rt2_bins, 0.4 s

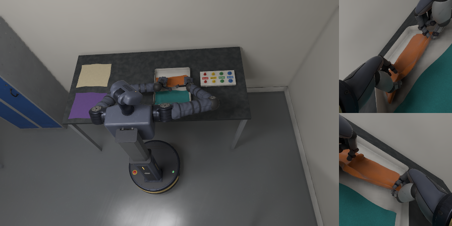R 540 -351 27, 23 16 -96, 97 -1 23, 0, tips 15 41 123, 17 54 123, 6 45 63, -11 43 56, -22 42 51. L 540 -178 35, 23 2 -97, -92 33 -21, 13, tips 15 -27 124, 15 -67 126, 6 -43 74, -10 -40 66, -22 -39 60. Base. Camera -626 -380 1734, 46 9 -88, 1 -100 -9

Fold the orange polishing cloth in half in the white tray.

0 128 128 128 128 128 128 255 128 128 128 128 128 128 128 128 128 128 128 128 128 128 128 127 131 145 127 140 141 220 128 128 128 128 128 128 128 128 128 128 128 128 128 128 128 128 128 128
